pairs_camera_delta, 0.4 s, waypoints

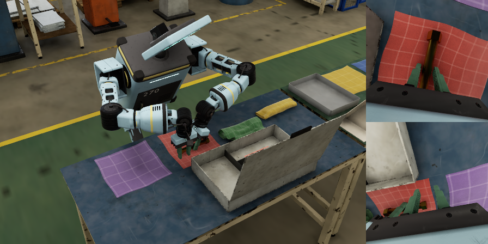R 5 148 1763, 1 80 61, -85 32 -41, 35. L 52 119 1915, -26 86 44, -53 -51 68, 31. Base. Camera 1272, -1 -80 -61

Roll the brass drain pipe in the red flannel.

R: position x=+0 y=+0 z=+1 | L: position x=+13 y=-33 z=-18 rotation rx=+0.6 ry=-0.6 rz=-0.8 grip=+3
